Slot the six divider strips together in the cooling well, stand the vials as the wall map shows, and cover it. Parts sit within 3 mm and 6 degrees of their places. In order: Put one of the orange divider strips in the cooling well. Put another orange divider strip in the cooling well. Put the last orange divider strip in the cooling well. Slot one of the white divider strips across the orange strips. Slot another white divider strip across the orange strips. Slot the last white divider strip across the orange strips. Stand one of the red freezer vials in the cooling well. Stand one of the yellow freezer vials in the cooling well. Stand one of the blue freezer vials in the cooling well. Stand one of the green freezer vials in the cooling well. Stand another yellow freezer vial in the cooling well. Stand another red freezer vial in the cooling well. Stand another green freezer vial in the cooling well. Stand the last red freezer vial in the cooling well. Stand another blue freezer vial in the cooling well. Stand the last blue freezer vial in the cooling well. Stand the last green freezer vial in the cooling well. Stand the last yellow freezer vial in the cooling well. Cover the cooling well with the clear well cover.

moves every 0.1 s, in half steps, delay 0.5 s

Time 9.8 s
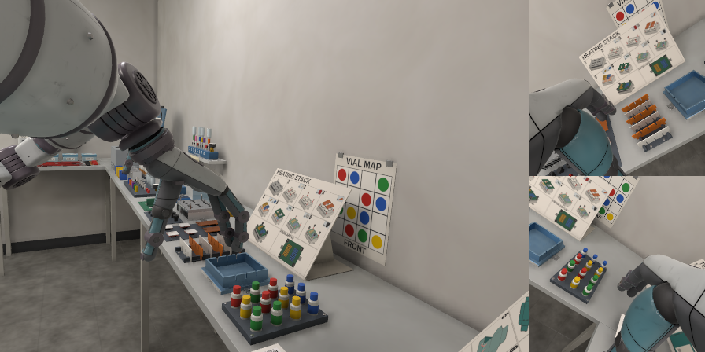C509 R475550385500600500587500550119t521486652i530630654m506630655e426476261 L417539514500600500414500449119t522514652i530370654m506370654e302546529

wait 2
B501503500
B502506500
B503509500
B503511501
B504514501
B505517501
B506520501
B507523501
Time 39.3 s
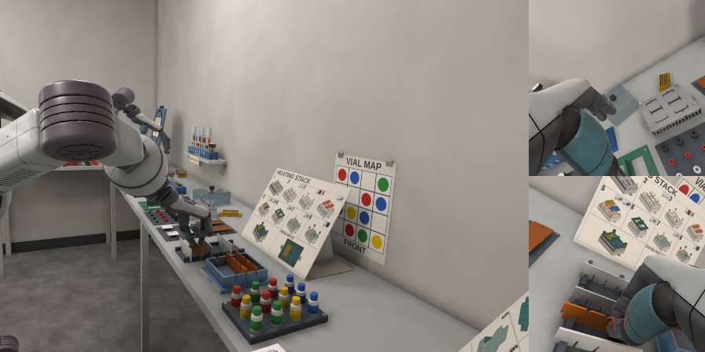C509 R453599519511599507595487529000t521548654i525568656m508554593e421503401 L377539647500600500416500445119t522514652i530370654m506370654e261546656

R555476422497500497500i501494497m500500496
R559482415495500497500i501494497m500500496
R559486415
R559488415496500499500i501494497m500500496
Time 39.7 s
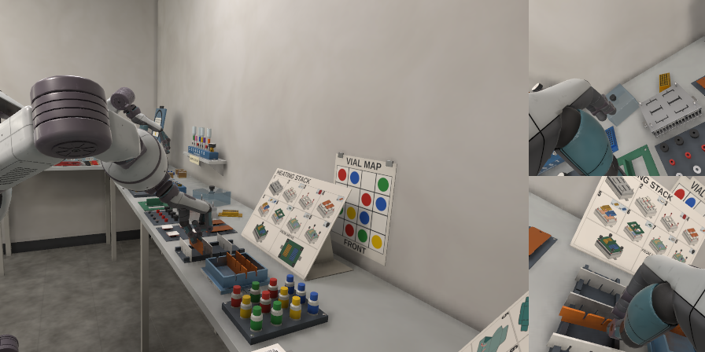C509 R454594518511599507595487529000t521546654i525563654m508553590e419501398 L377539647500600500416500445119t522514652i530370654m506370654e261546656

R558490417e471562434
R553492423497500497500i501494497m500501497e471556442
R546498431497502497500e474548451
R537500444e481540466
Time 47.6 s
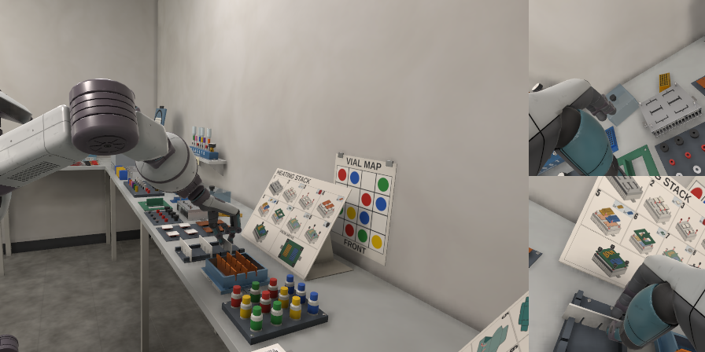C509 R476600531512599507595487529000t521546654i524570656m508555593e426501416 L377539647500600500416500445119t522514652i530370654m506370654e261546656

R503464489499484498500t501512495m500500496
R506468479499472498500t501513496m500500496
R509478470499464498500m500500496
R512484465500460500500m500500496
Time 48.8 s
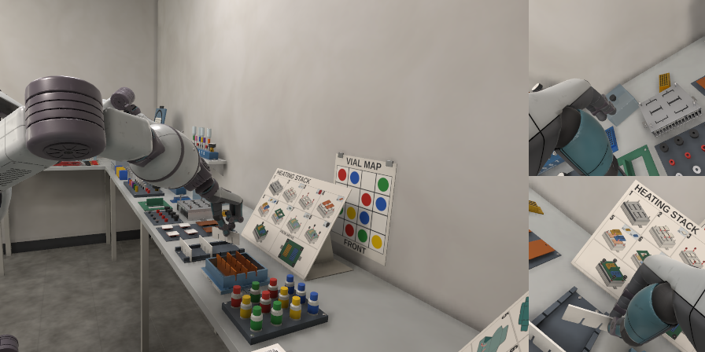C509 R479589521511599510574485565000t521549653i525566655m509554583e418502396 L377539647500600500416500445119t522514652i530370654m506370654e261546656

R510492464499460498500
R512492465499458498500
R512492465499458498500
R512492465500458500500
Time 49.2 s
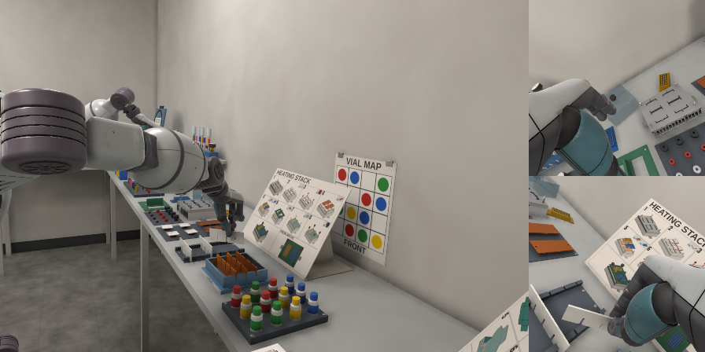C509 R481586514508599513550484585000t521549653i525566655m509555579e415510385 L377539647500600500416500445119t522514652i530370654m506370654e261546656

R510494465499458498500
R510494465499458498500
R510496465497460499500
R510496465497462499500
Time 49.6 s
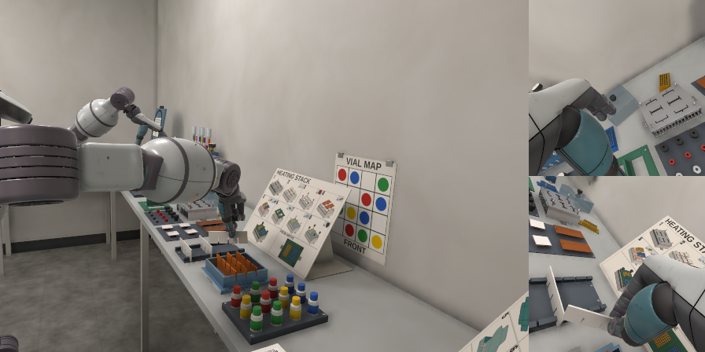C509 R483584506506599515524484596000t521549653i525566655m509555579e416522379 L377539647500600500416500445119t522514652i530370654m506370654e261546656

R509500470497464499500
R509502474497470499500
R507504481498478501500
R505504488498484501500
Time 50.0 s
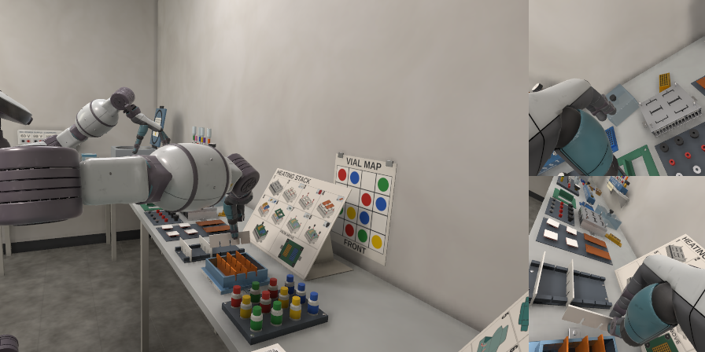C509 R485583499503599516495484599000t521549653i525566655m509555579e417527379 L377539647500600500416500445119t522514652i530370654m506370654e261546656

R503506495498490501500
hold
hold
hold
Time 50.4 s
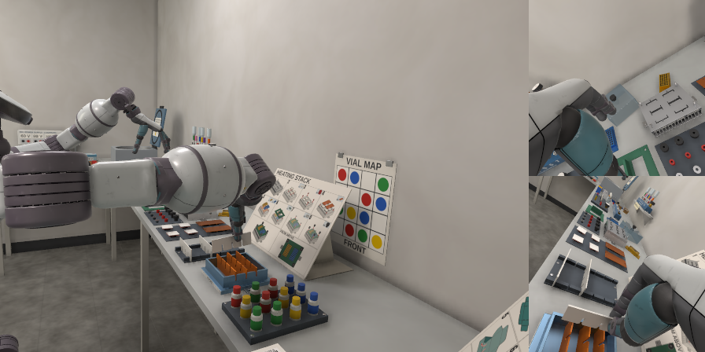C509 R487583494501599516476485596000t521549653i525566655m509555579e419528381 L377539647500600500416500445119t522514652i530370654m506370654e261546656

R499506498496502501500t503512497
R499514496492504502500
R499520498492504502500
R500522500
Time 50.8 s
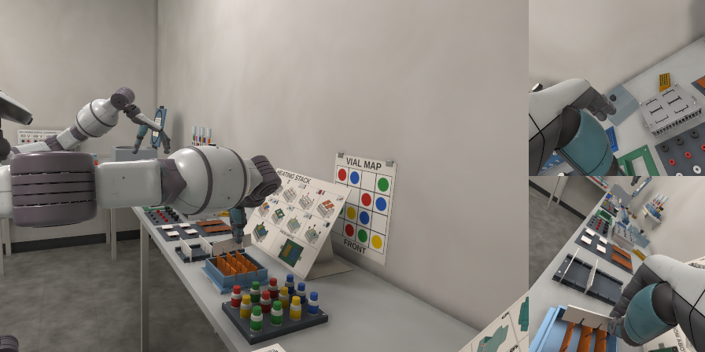C509 R487584493500599515470485594000t521549653i525566655m509555579e420528383 L377539647500600500416500445119t522514652i530370654m506370654e261546656

R500524500
R500520500
R500514500
R500510500
R497506497
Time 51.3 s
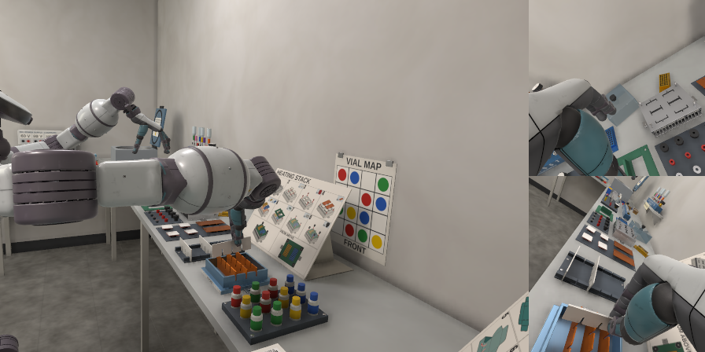C509 R487587492499599511473489596000t522549653i525566655m509555579e421528384 L377539647500600500416500445119t522514652i530370654m506370654e261546656

R495504497
R497504499499500504500
R501508502498500507500
R505516503497500509500
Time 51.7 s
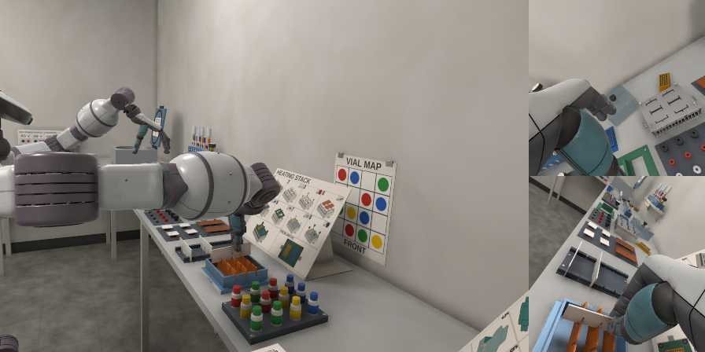C509 R487590492499599511473489596000t522549654i525566655m509555579e421529384 L377539647500600500416500445119t522514652i530370654m506370654e261546656

R508524504494500508500
R505528503
R503526501
R500520500
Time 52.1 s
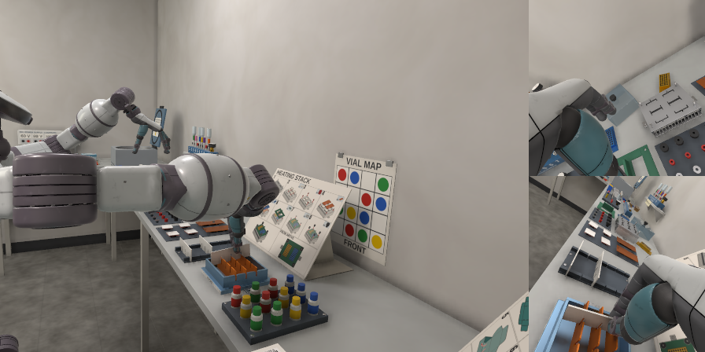C509 R486591492497599511473488596000t521549653i525566655m509555579e421529385 L377539647500600500416500445119t522514652i530370654m506370654e261546656

R500510500
R500504500
hold
hold
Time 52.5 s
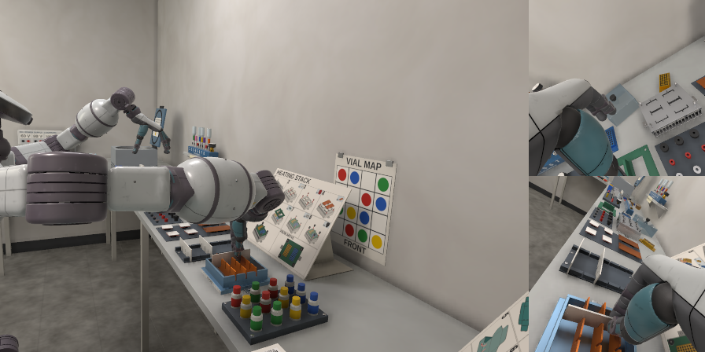C509 R487596492493599508473490596000t521549653i525566655m509555579e423530388 L377539647500600500416500445119t522514652i530370654m506370654e261546656

hold
hold
hold
hold
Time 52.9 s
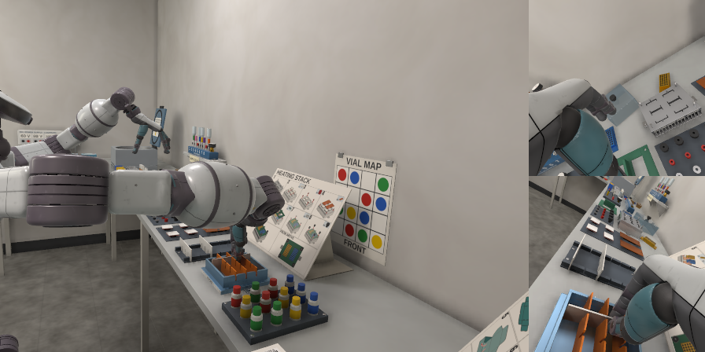C509 R487598492493599508473490596000t522549653i525566655m509555579e424530388 L377539647500600500416500445119t522514652i530370654m506370654e261546656

hold
hold
R500502500
R500506500t502509497i502491497
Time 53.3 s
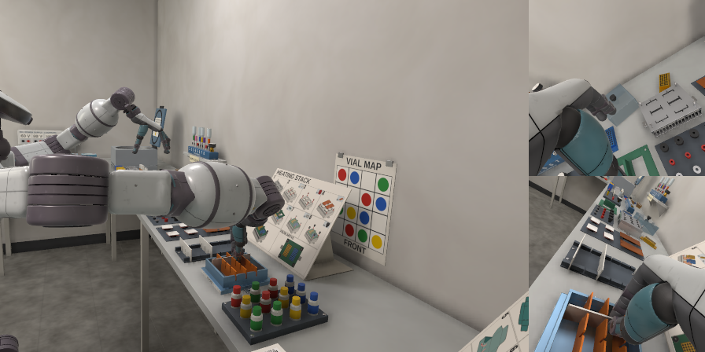C509 R487598492493599508473490596000t522549653i525566655m509555579e424530388 L377539647500600500416500445119t522514652i530370654m506370654e261546656

Rt501503499i501497499
Rt500499500i500501500
hold
Rt500499500i499501500
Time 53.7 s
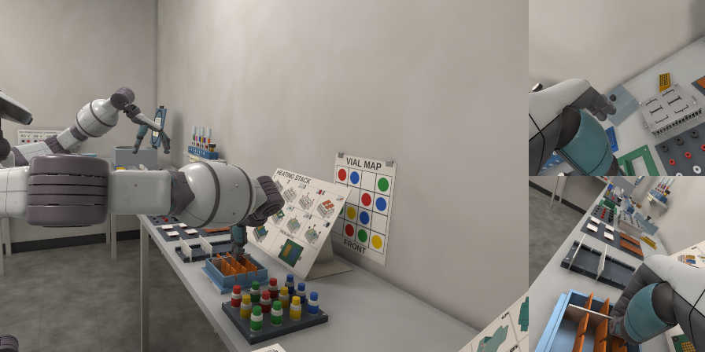C509 R487598492493599508473490596000t522549653i525566655m509555579e424530388 L377539647500600500416500445119t522514652i530370654m506370654e261546656

Rt500499500
Rt500497500i499503500
Rt500493500i499507499m500499504
Rm500497505
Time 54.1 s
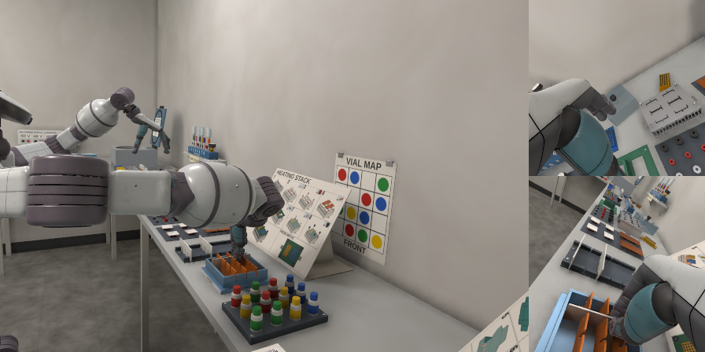C509 R487598492493599508473490596000t521548654i525568656m509555579e424530388 L377539647500600500416500445119t522514652i530370654m506370654e261546656

Rt500497500i499504500m500499508
Ri500501500
Rm500500504
R500498500m500500503
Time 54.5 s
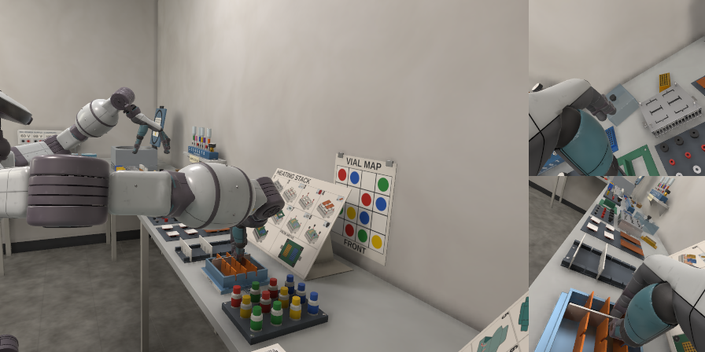C509 R487599492493599508473490596000t521546654i524570655m509555579e424530388 L377539647500600500416500445119t522514652i530370654m506370654e261546656

R498486501m500500503
R498472501500502500500m500500503
R497456503500508500500m500501503
R495448504500516500500
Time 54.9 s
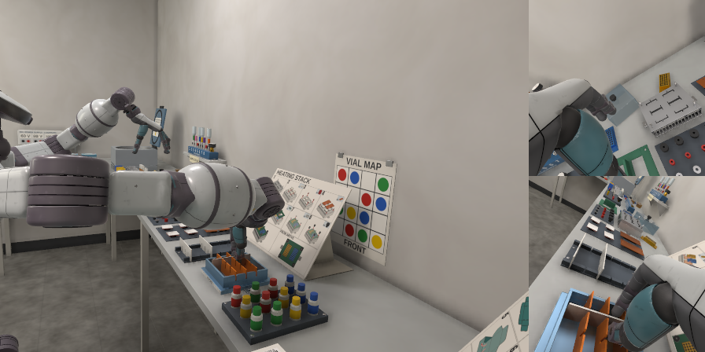C509 R487599492493599508473490596002t521541654i524575655m509554588e424530388 L377539647500600500416500445119t522514652i530370654m506370654e261546656

R492444507500526500500
R488442510500534500500
R484442515502540499500
R481446519502540499500
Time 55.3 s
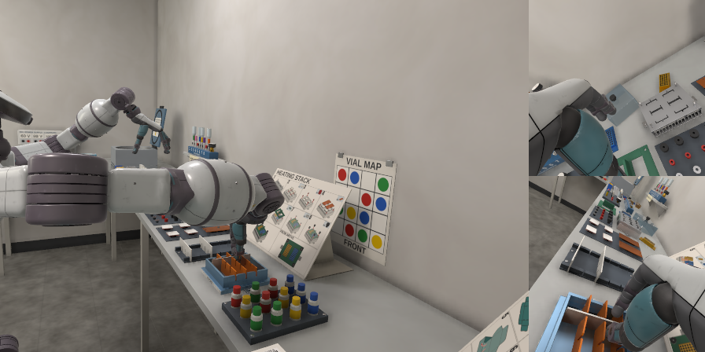C509 R487594493493599509475490596002t521541654i524574655m509553591e423529387 L377539647500600500416500445119t522514652i530370654m506370654e261546656

R476452524502540499500
R473456529500540500500
R469464535499540498500
R466470540501540497500
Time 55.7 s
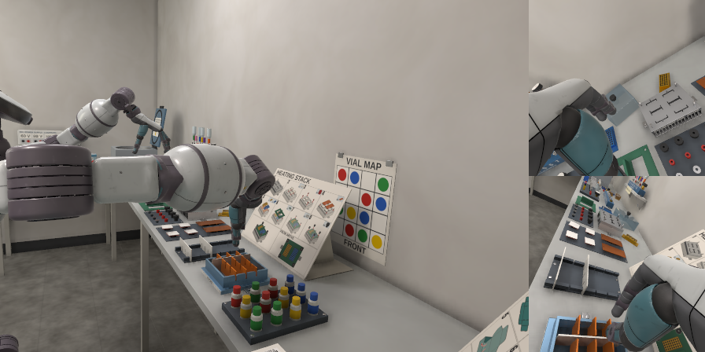C509 R485582495495599510498490599003t521541654i524574655m509554593e418525381 L377539647500600500416500445119t522514652i530370654m506370654e261546656

R461480543502540499500
R461490543502540499500e490460509
R459500544500540500500
R461510543499540498500
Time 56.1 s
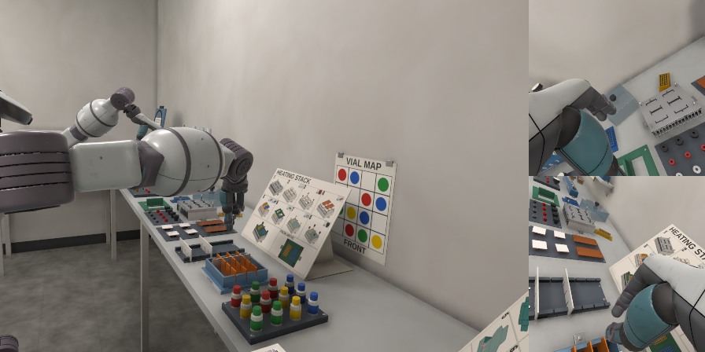C509 R480573501499599511525490596003t521541654i524574655m509554593e413519377 L377539647500600500416500445119t522514652i530370654m506370654e261546656

R463520543501540497500
R465528542502540499500
R470536537502540499500e510460547
R474542531500540500500e518472551
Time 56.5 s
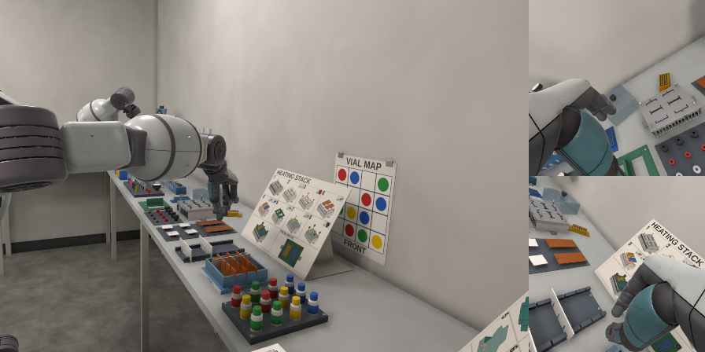C509 R473571510503599512551489585003t521541654i524574655m509554593e411511378 L377539647500600500416500445119t522514652i530370654m506370654e261546656

R477548526500540500500e523482554
R482552522500540500500
R484552517501538497500
R490548514501534497500
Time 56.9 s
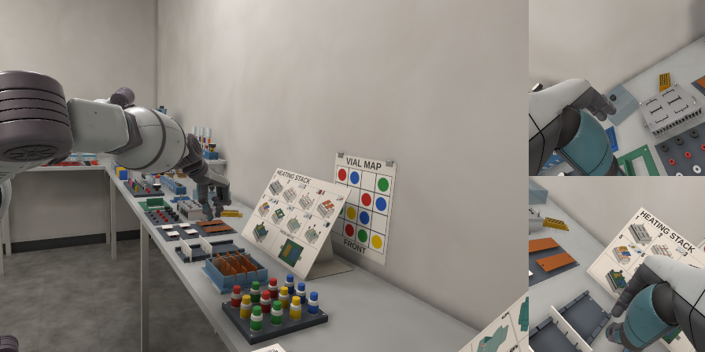C509 R465576518506599511572488568003t521541654i524574655m509554593e411500386 L377539647500600500416500445119t522514652i530370654m506370654e261546656

R494542508500530500500
R497534503500524500500
R498522501500516500500
R498514501500508500500
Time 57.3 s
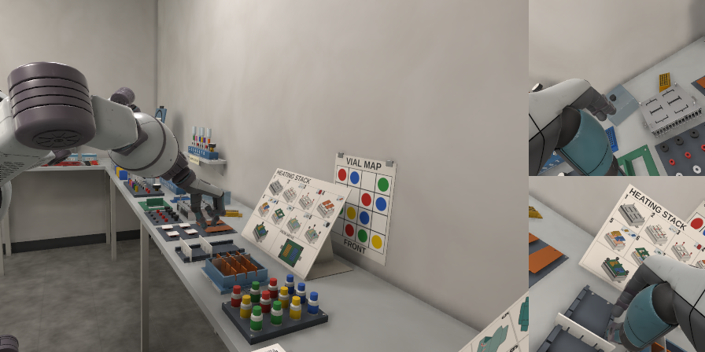C509 R462586522510599509588487546003t521541654i524574655m509554593e416497397 L377539647500600500416500445119t522514652i530370654m506370654e261546656

R500506500
hold
hold
hold
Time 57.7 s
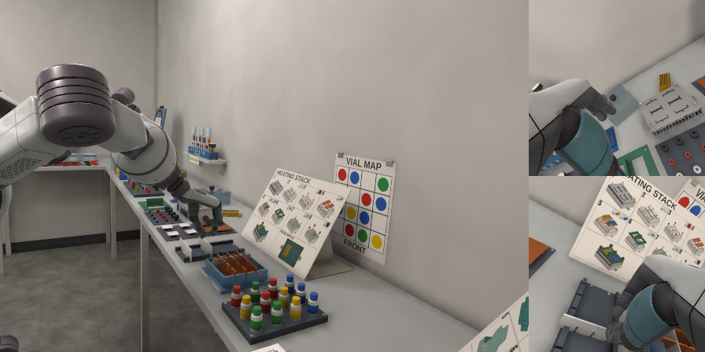C509 R461593523511599508594487530003t521541654i524574655m509554593e419496405 L377539647500600500416500445119t522514652i530370654m506370654e261546656

R500514500
R499528498497500499500
R499532498
R500524500
R500514500
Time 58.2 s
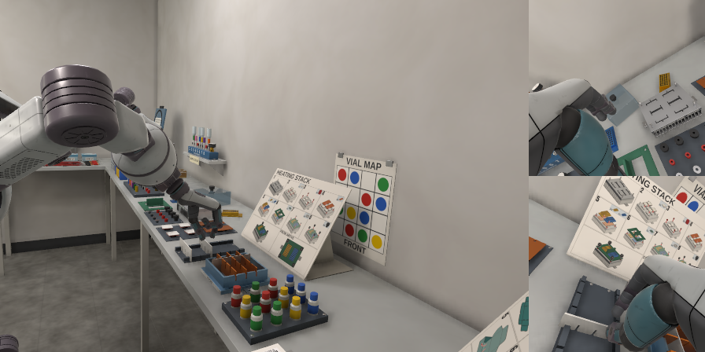C509 R461594523511599508595487529003t521541654i524574655m509554593e420496406 L377539647500600500416500445119t522514652i530370654m506370654e261546656

hold
hold
Rt500503499i500499500
Rt500506499i500496500
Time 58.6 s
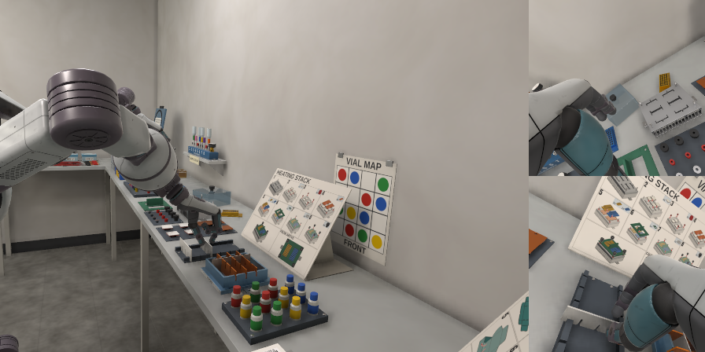C509 R461598523512599506595487529003t521541654i524574655m509554593e421498407 L377539647500600500416500445119t522514652i530370654m506370654e261547656

Rt500506500
Ri500496500
Rt500503500i500496500
Rt500505500i500496500
R500498500t500504500i501495500
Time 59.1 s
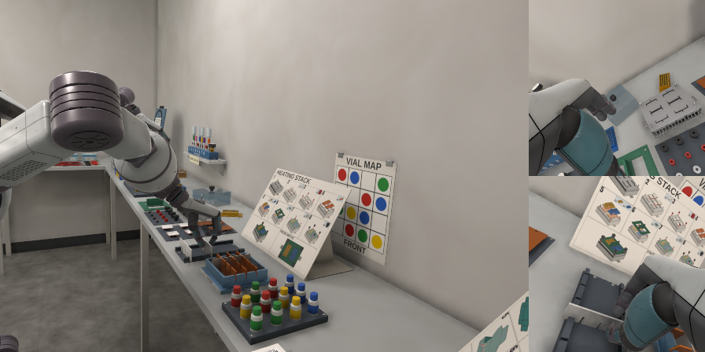C509 R461600523512599506595487529001t521543653i524574655m509554593e422498408 L377539647500600500416500445119t522514652i530370654m506370654e261546656

R500486500t500503499i500497499
R502474499t501506497i501493497m500500497
R505464496500494500500t502511495i502489495m500499496
R507464489500484500500
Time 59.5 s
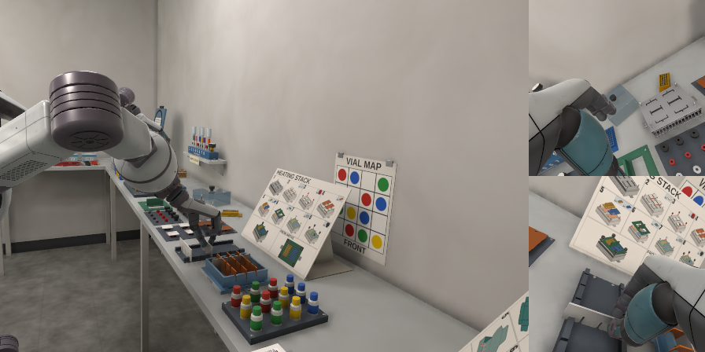C509 R461600523512599506595487529000t521548653i524569655m509554593e422498408 L377539647500600500416500445119t522514652i530370654m506370654e261547656

R516470478500472500500t501511496m500500496
R524478469499464498500t501511497m500500496
R529484464499460498500m500500496
R529488464499460498500m500500496
